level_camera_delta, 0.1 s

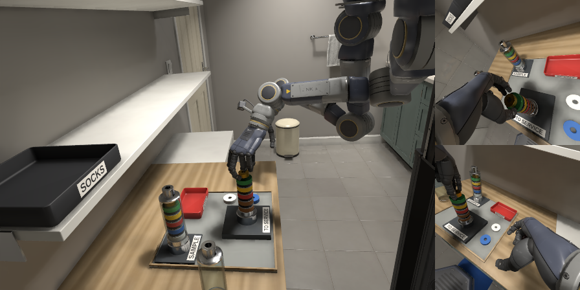R 119 452 995, 3 91 -42, -100 0 -6, 44, tips 15 7 125, 16 87 126, 6 44 74, -10 40 66, -21 39 60. L 35 426 765, 0 100 1, 79 -1 61, 38, tips 15 -20 125, 24 -73 125, 6 -74 125, -10 -40 66, -22 -39 59. Base. Camera 632, -4 40 92, 99 10 0

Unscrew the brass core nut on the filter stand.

R500500500t500500500i500500500m501500500r500500500l500500499 L500500500499548500501t500500500i500500500r500500500l500500499 B500500500
